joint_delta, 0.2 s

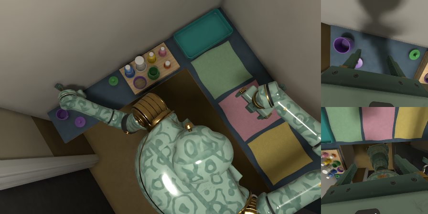R joints 119 12 -100 106 -95 95 -119, 348 5 412, 0 0 -100, 0 -100 0, 110. L joints -10 5 119 103 149 131 99, -159 586 118, 4 21 -98, 98 -18 0, 75. Torso joints 447. Base. Camera -31 123 1472, 11 11 -99, 73 -68 1

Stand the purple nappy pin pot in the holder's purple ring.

R500499500500500500500500 L476539558405523443466503 B500500500
